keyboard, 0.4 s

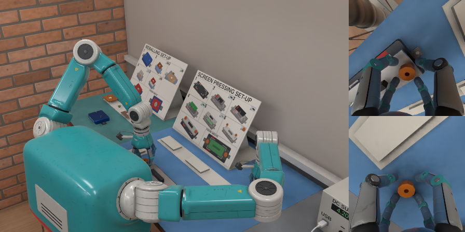R 292 922 1145, -1 100 0, 76 0 65, 46, tips 0 -30 123, 29 0 123, 0 30 123, -30 0 123. L -142 876 1289, 0 100 0, -63 0 78, 46, tips 0 30 123, 29 0 123, 0 -29 123, -29 0 123. Base. Camera 938, -1 47 88, 100 3 0

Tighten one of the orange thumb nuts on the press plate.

R> x32 thumb 0 9 0 index -9 0 -1 middle 0 -10 0 ring 8 0 -1
